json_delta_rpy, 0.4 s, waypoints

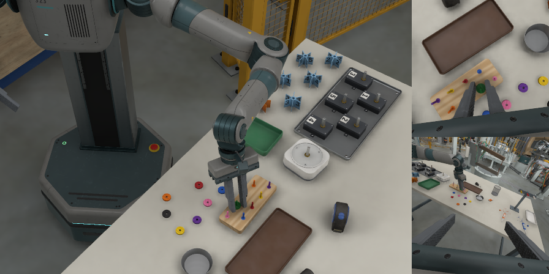R 604 -49 313, 33 80 -50, 94 -29 15, 128. L 621 558 35, 23 13 -97, 50 -87 0, 24. Camera 1522 515 1355, -65 -3 -76, -6 100 1

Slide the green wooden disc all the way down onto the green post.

{"right": {"position": {"x": 0.1, "y": 0.1, "z": -0.1}}, "left": {"position": {"x": -0.6, "y": -0.3, "z": -1.5}, "rotation": {"roll": 0.0, "pitch": 0.1, "yaw": 0.0}, "grip": 0.29}}
